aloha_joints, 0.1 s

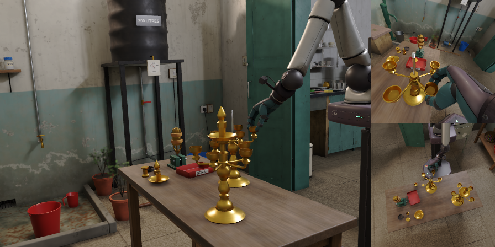R joints 0 27 -2 124 97 -35 -8, 486 -120 231, 41 1 -91, -1 -100 -1, 34, tips 16 22 124, 24 71 126, 6 72 125, -10 43 56, -22 42 51. Torso joints 736. Base. Camera 1190 1016 462, -34 -93 -15, -94 35 -5
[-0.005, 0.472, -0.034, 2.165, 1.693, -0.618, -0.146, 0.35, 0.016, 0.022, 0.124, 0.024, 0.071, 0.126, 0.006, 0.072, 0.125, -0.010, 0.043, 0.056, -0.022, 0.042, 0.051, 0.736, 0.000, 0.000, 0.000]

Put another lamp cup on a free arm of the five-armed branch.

[-0.007, 0.480, -0.036, 2.166, 1.682, -0.617, -0.131, 0.20, 0.016, 0.033, 0.123, 0.023, 0.065, 0.124, 0.006, 0.066, 0.123, -0.010, 0.043, 0.056, -0.022, 0.042, 0.051, 0.736, 0.000, 0.000, 0.000]
